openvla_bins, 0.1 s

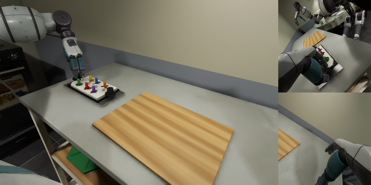R 384 70 157, -3 86 52, 60 -40 69, 119, tips 21 -14 152, 30 130 154, 6 130 155. L -322 -101 754, -3 86 51, -68 -40 62, 26, tips 21 -35 154, 34 -83 155, 9 -81 155. Camera 362, 3 -86 -51

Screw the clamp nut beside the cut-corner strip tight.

128 128 128 128 128 128 255 128 128 128 128 128 128 128 128 128 128 129 128 128 128 128 37 128 128 128 128 131 127 128 130 128
